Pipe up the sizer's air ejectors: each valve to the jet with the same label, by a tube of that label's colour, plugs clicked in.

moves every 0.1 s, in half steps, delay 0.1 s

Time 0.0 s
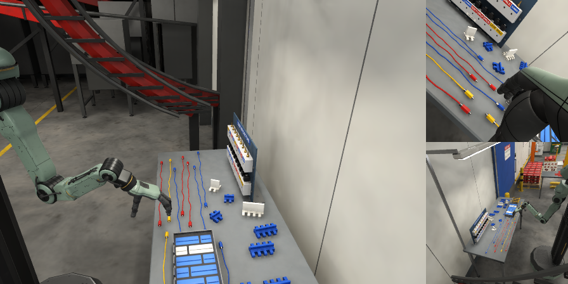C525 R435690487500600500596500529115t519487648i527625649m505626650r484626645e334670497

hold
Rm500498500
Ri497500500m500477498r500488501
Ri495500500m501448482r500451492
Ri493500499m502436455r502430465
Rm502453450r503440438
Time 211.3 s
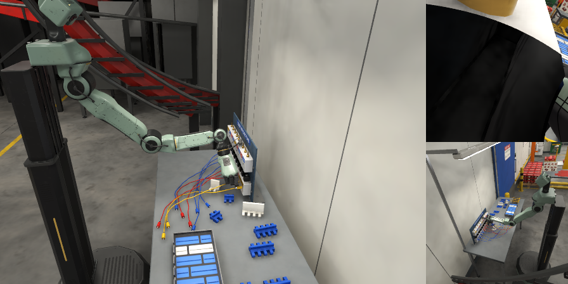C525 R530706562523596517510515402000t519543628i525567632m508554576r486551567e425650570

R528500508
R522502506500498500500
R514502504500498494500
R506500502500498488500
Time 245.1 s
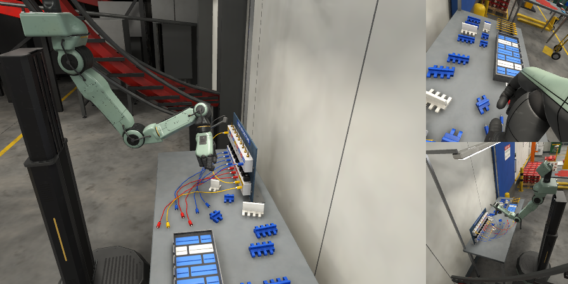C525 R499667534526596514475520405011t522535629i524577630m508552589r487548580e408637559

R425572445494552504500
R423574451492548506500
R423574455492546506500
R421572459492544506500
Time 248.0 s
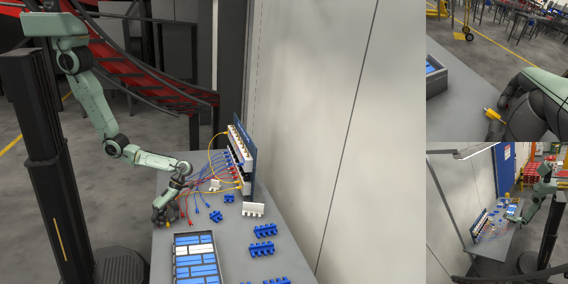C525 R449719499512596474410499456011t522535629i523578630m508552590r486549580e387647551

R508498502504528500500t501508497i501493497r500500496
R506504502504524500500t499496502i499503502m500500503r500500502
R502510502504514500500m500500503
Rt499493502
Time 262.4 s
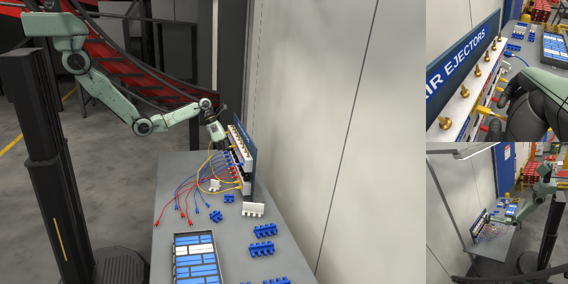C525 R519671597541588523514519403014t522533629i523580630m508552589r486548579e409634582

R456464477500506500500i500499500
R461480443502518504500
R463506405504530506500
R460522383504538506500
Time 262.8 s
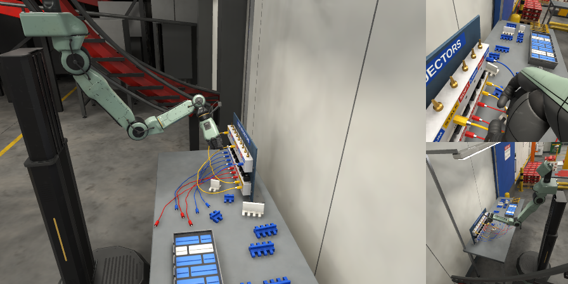C525 R510667585542589519501521402014t522533629i523580630m508552589r486548579e404638577

R454526377504542508500
R448528381504546508500
R442530387502546506500
R437534391502544506500
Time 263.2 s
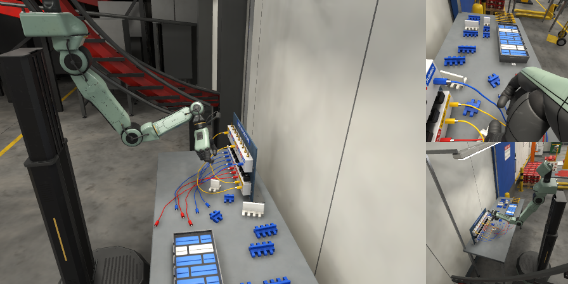C525 R500672562543590510472523407014t522533629i523580630m508552589r486548580e401641570

R433540395502544508500
R429544403502544508500
R427550409500544506500
R423554417498542506500
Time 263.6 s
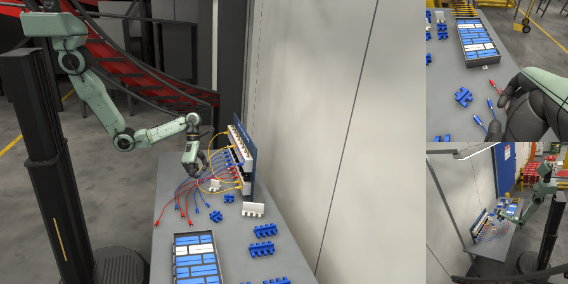C525 R483683537539592497439523424014t522533629i523580630m508552589r486548580e392645561

R419556425498542508500
R417558431498540508500
R415562437498538508500
R413562443498538506500
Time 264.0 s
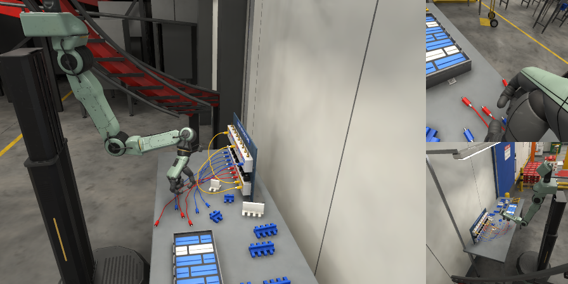C525 R466694523533593486420520443014t522533629i523580630m508552589r486548580e386647558

R409560449496538506500
R409556457496536508500
R413550463496534508500
R432538473496526506500
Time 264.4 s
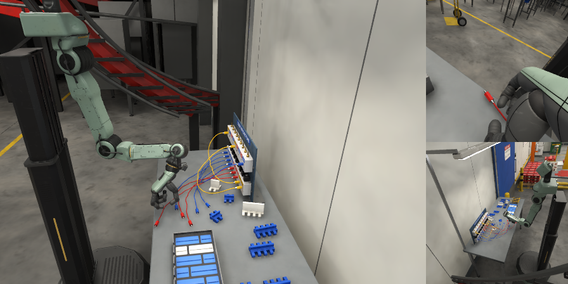C525 R446707512523594476407515467014t522533629i523580630m508552589r486548580e377650556

R454526483498518504500
R478512494
R494502500500502502500
hold
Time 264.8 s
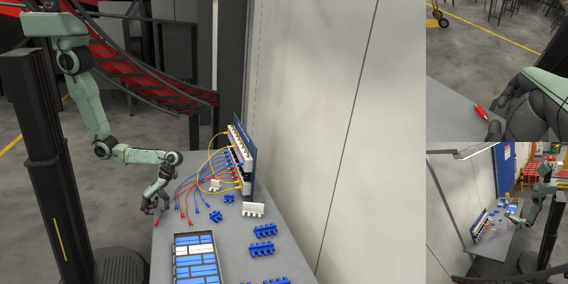C525 R437712509518595473403512477014t522533629i523580630m508552589r486548580e372651555

R502500500
R500502496
R500512482500500502500
R500522470500498504500
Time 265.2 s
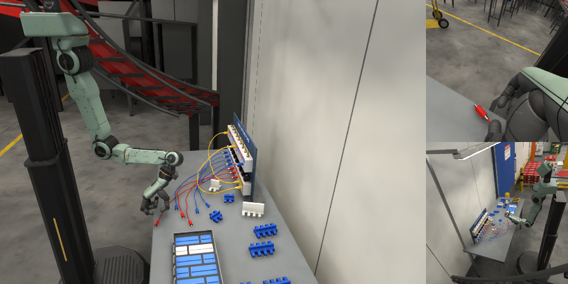C525 R437713507517595473403511477014t522533629i523580630m508552589r486548580e373651555

R500528470502498506500
R500528476
R500526486
R498522494
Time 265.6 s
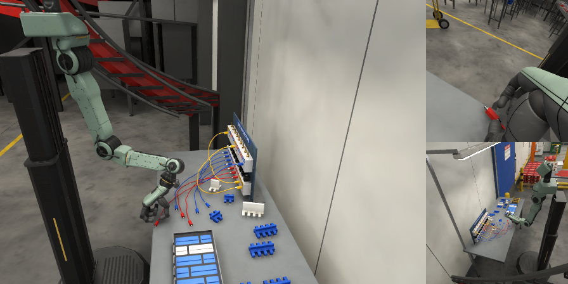C525 R437719502515595474403509477014t522533629i523580630m508552589r486548580e376650553

hold
R500502500
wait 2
Rt500501500i500498500
Rt500505500i501495500
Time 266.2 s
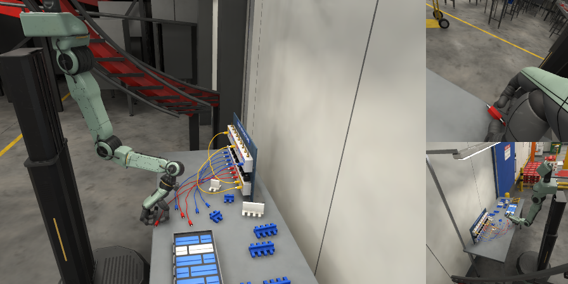C525 R437721502515595474403509477014t522533629i523580630m508552589r486548580e377650553

hold
Ri501495500
Rt500502500i500495500
Ri500495500
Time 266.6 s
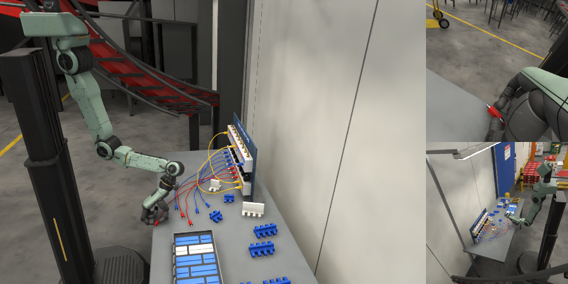C525 R437721502515595474403509477007t522537629i524574630m508552589r486548580e377650553

Rt500502500i500495500
Rt500502500i501495500
Rt500499500i500499500
Rt500503498i500497498m500500499r500500499
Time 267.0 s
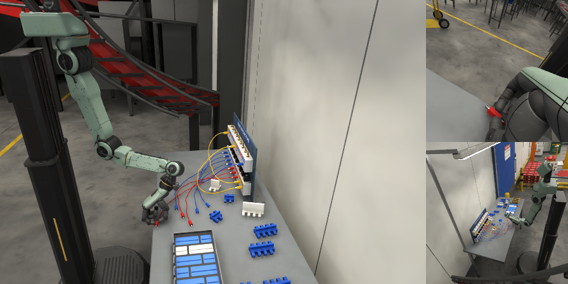C525 R437721502515595474403509477003t522539629i524569631m508552589r486548580e377650553

Ri500498498m500500497r500500497
Rt501505498i501496498
Rm500500496r500500497
Rt501504499i501496499m500500496r500501497
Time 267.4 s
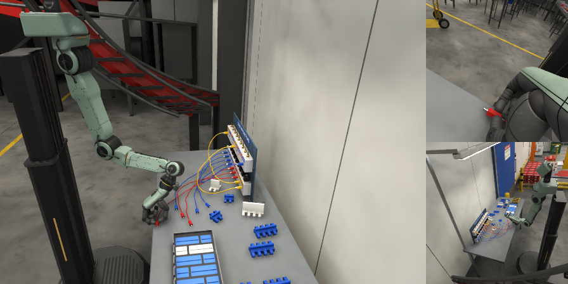C525 R437721502515595474403509477001t522540628i525568630m508553587r486548577e377650553

Rt501505498i501495498r500501497
Rt500504499i500496499r500500498
Rt500501499i500499499m500500501r500499501
R500502500t500499500i500501500m500500502r500499502
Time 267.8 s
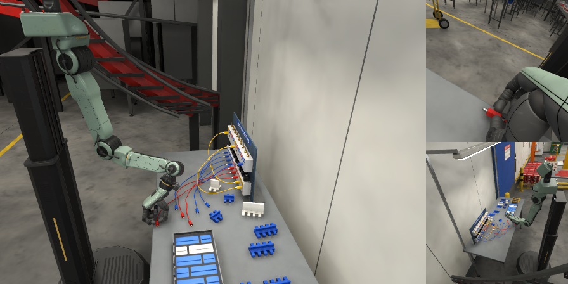C525 R437721502515595474403509477000t522540628i525567630m508553583r486549574e377650553

hold
Rt500499500i500502500
Rt500498500
Rt500497500i500502500
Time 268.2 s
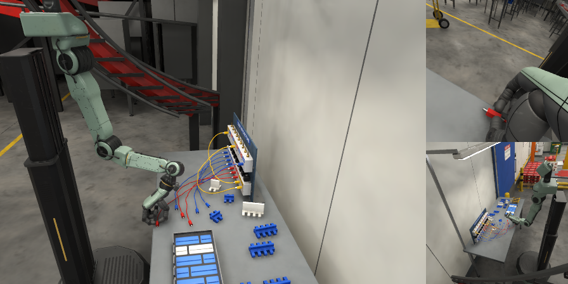C525 R437721502515595474403509477002t522539628i525568630m508553585r486548576e377650553

Rt500498500i500502500
Ri499504500m500500502r500500502
R500502500t500501500m500500503r500500503
Rt500502500m500500504r500500503
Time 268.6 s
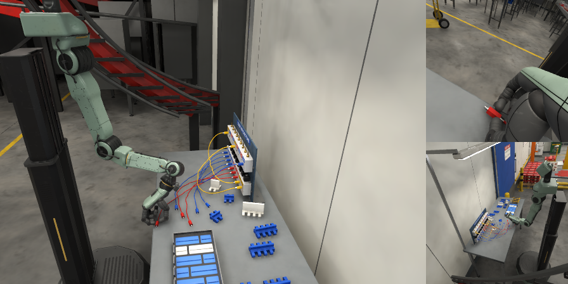C525 R437721502515595474403509477006t522537628i524572630m508552586r486548577e377650553

R500502500t500502501
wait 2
Rt500499500i500499501m499500501r500500501
Ri500496501
hold
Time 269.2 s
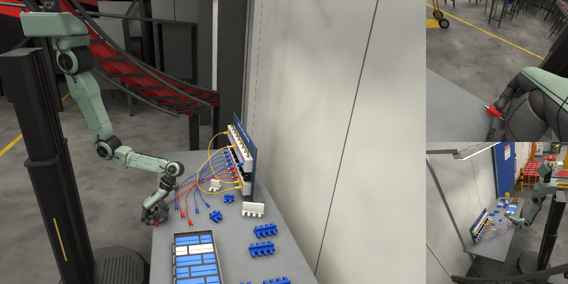C525 R437721502515595474403509477005t522538629i524573630m508552590r486548579e377650553

Ri500495500
Ri501495500
R502502500i501495500
Rt500504499i500499499m500500499
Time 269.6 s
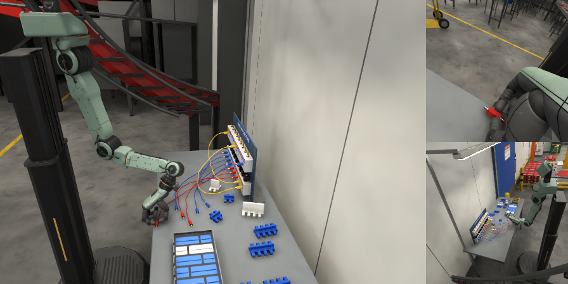C525 R437721502515595474403509477004t522538629i524568631m508552590r486548580e377650553

Rt501506498i500499498m500500497r500500498
Rt501507498i500498498r500500497
Rm500500497r500500497
Ri501496499m500500497r500501497
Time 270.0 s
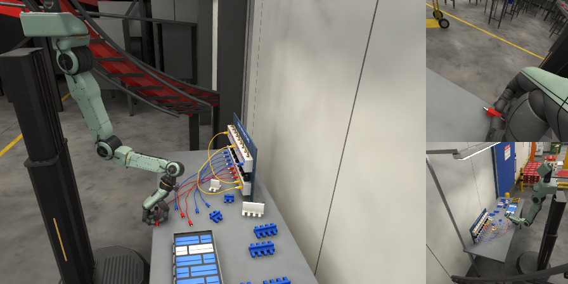C525 R437721502515595474403509477001t522539628i525568630m508552587r486548578e377650553

hold
hold
R506488502500498500500
R512478506500494500500
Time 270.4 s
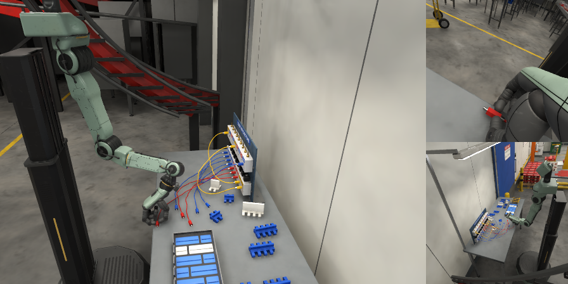C525 R437721502515595474403509477001t522540628i525567631m508552585r486549575e377650553

R524476518500486500500m500500499r500500499
R532480530500478500500t500505499i500495498m500500498r500500498
R530484530500478500500m500500496r500500497
R524488524500484500500t501505498r500501497
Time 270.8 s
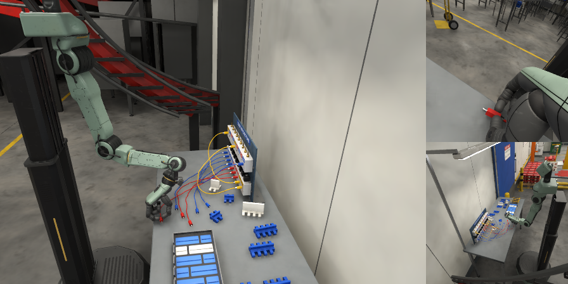C525 R443716507518595476407509465000t522541629i525567631m508552583r486549574e377650554

R514494512500490500500i501494497m500500496r500501497
Rt501505498m500500496r500501497
hold
Rm500501498r500501497
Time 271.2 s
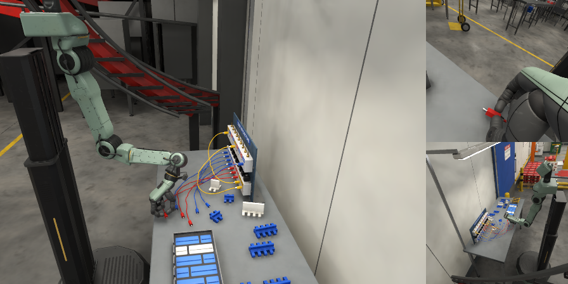C525 R445715509519595477409509459000t522541629i525567631m508553578r486550570e377650555

R502498502
R512488508500494496500
R526474514500484492500
R542454527500472488500
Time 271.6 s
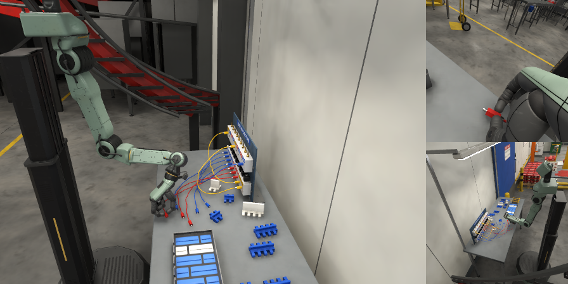C525 R447713510522595478411511456000t522541629i525567631m508553577r486551568e376650556

R553434539500460484500
R559418549500454482500
R561410557498452482500t501507497i501493496m500501499
R563410559496450484500t501508497
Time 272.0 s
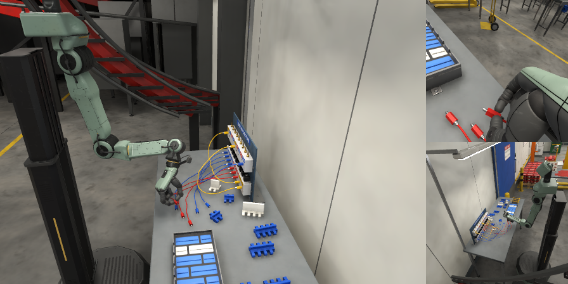C525 R460697519539591487430520432000t522541629i525567631m508553576r486551567e372651558

R567414561494450486500t501509496i502491495
R575420563494450490500t501510495i502490494
R583426565492450494500t501511495i502489494
R589434565490452496500
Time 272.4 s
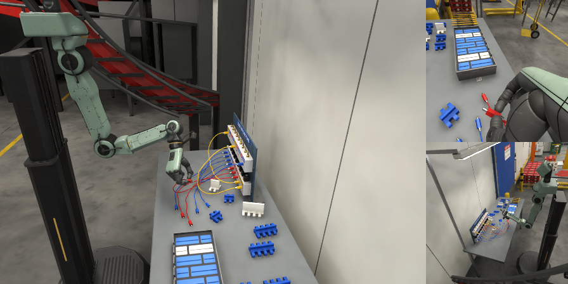C525 R474681532548588498458521412000t522541629i525567631m508554576r486551567e373651560

R593442565488454500500
R595452567488458506500
R597464567488462510500
R597484563488466516500
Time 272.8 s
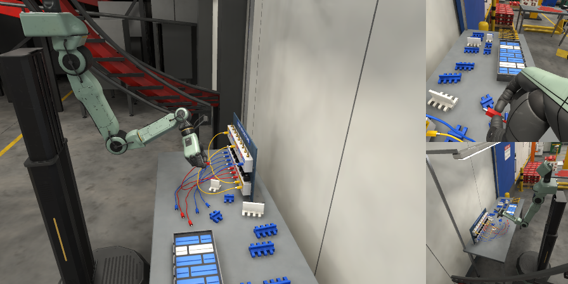C525 R494668547546589507491513401000t522542629i524567631m508554576r486551567e387647563

R593506555488470520500
R585518543490478518500
R574524531494488514500
R556524517
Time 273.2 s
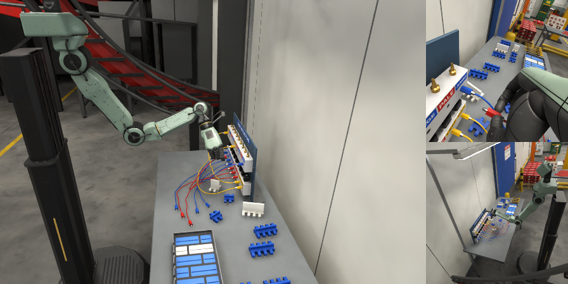C525 R516669560530595507513503401000t522542629i524567631m508554576r486551567e411635570

R542522507
R522514500
R506504498500500500500
Rt501510496i502490494
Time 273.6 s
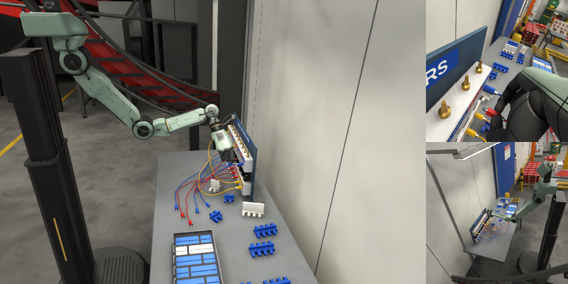C525 R524672561528596507514503401000t522542629i524567631m508554576r486551567e416631571

Rt501506497i501493495
R498502500t501505498i501494496
hold
R502500500
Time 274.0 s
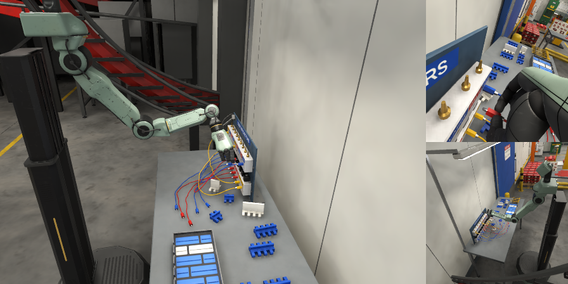C525 R523672561528596507514503401000t522541629i525567631m508554576r486551567e416631571

R510498500500496502500
R518498502500494506500
R520498502500494504500
R518498502
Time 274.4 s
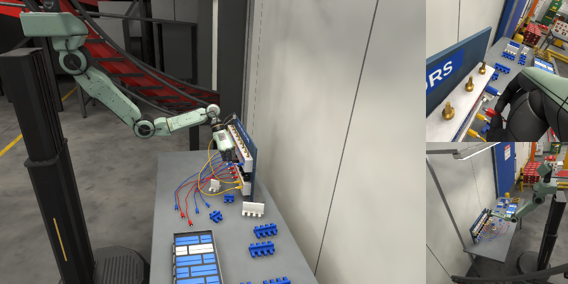C525 R526672562526596508517503401000t522541629i525567631m508554576r486551567e419629571

R512500500500500500500
R510498500
hold
R504500502t501506497i501493496
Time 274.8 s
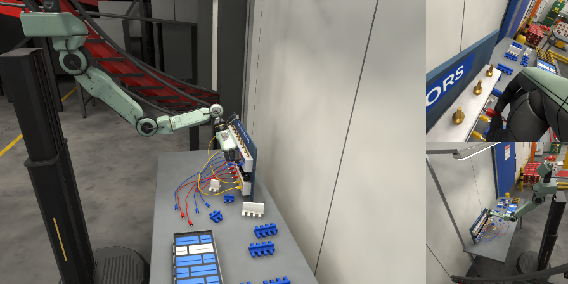C525 R528672562525596508517503402000t522541629i524567631m508554576r486551567e421627571

Rt502507497i502492495
Rt502508497i502491495
Rt502509496i502490494
Rt502510495i502489493
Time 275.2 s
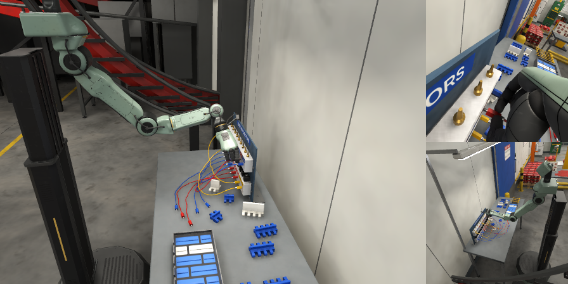C525 R528672562525596508517503402000t522541629i525567631m508554576r486551567e421627571

Rt503513494i503487492
R504498502500504500500t504520489i505480487m500499501r500500501
R504498504500508500500t504524486i504476482
R510496508t504525485i501475481
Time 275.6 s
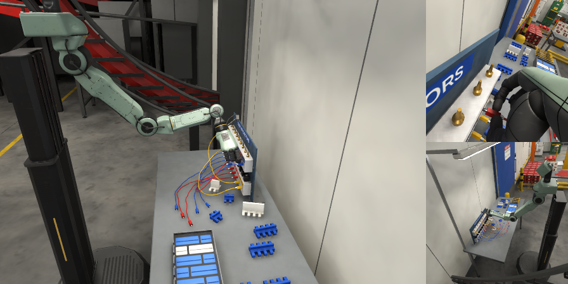C525 R529672562525596507515504401000t521542629i527567632m508554576r486551568e422626572

R512498506r500500499
R516498506t506525485m500501499
R520500506
R524500506
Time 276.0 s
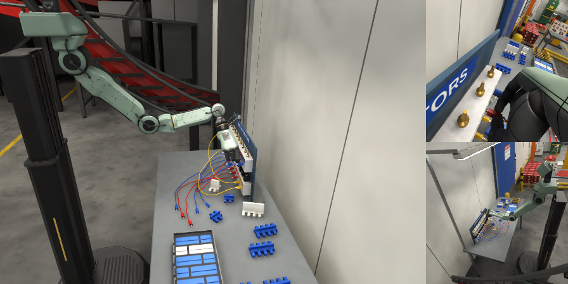C525 R529672562525597507513503401000t520542629i525567631m508554576r486551568e423625572

R528500508
R524500508
hold
hold
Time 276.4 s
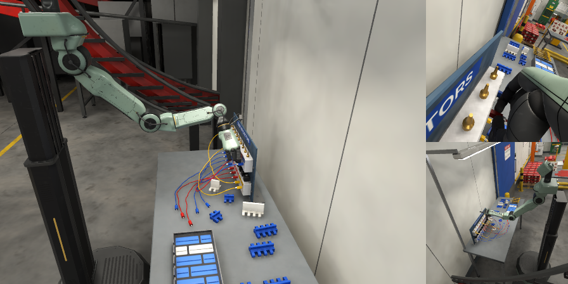C525 R531672562525597506513503401000t519542629i525567631m508554576r486551567e425623573

R512500504t504515493i503485492
R506500502t500501499i500498499
R502500500t500499500i500501500
R496502498
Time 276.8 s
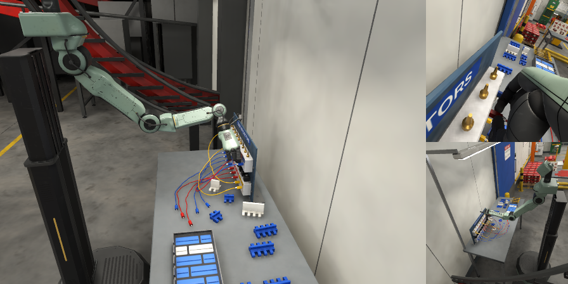C525 R531672562526596507513503401000t519542629i524567632m508554576r486551567e424624572

R484500498t500499500i500501500
R470492496t500499500i500501500
R456474491502502500500t500495500i500505500
R446462487504508498500t501492501i499509499m500499506r500498505
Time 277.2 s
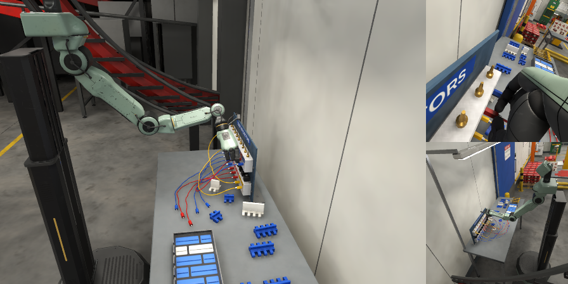C525 R528671562526596507514503401002t519541629i524569632m508554576r486551567e421627572

R430480473508528496500t502492501i499510499m500498509r500497508
R413506459514550494500t502496500i499506499m500498509r500498509
R399528453518564492500t502500500m500500507r500499507
R393542452516568492500t501501499m500500505
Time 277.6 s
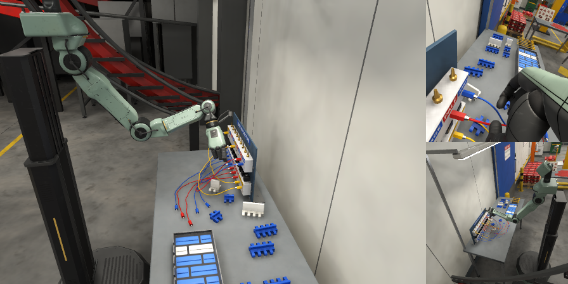C525 R513667556531595507493510401014t521533629i523579631m508552584r486548575e412635569

R395558459512566496500r500500503
R402574465510562498500m500500502
R410586469506558502500
R414592473502554504500
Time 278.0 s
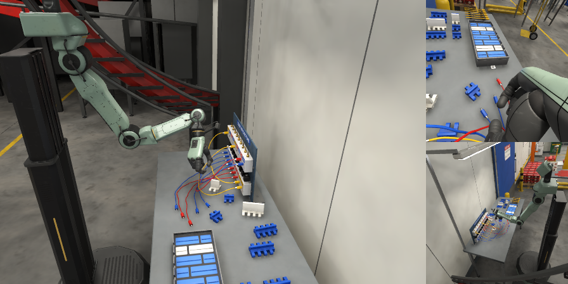C525 R491679547538592500449521417013t522534628i523579630m508552589r486548579e399642565

R416592477500550504500
R416592479498546506500
R418582481496542506500
R420572485496538506500
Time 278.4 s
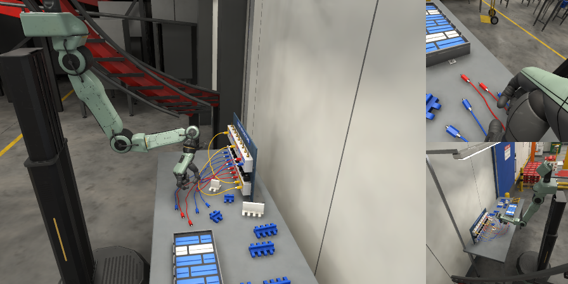C525 R472700541533593487421520443013t522534628i523579630m508552589r486548580e390646563

R436554489496530506500
R458536491496520504500
R480516496498510502500
R494504500
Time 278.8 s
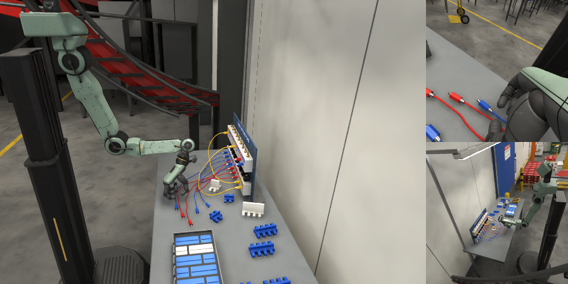C525 R457712538526594476409516462013t522534628i523579630m508552589r486548580e384648561

hold
hold
R498508484500500504500
R494518468500502510500
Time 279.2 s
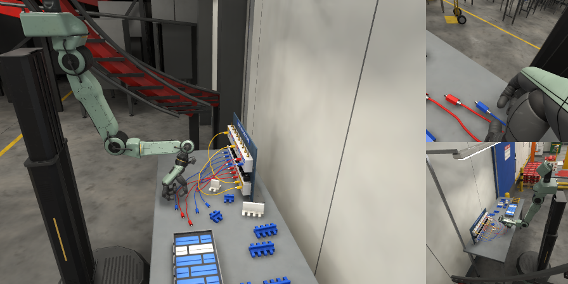C525 R456713538525594476408515463013t522534628i523579630m508552589r486548580e384648561

R496524466500502510500
R498526472500502508500
R496524482
R498518492
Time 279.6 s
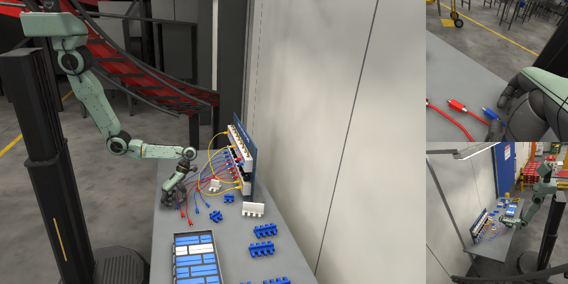C525 R455719531518595476407509465013t522534628i523579630m508552589r486548580e388647559

R494512496
R490506496
R492502498
hold
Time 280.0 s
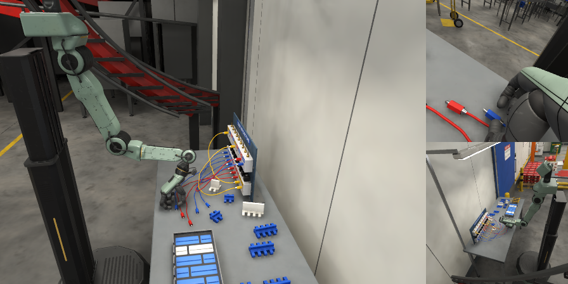C525 R454721530518595476407509465013t522534628i523579630m508552589r486548580e387647559

hold
R504500502494502498500
R506498504488504496500
R508498504484504494500
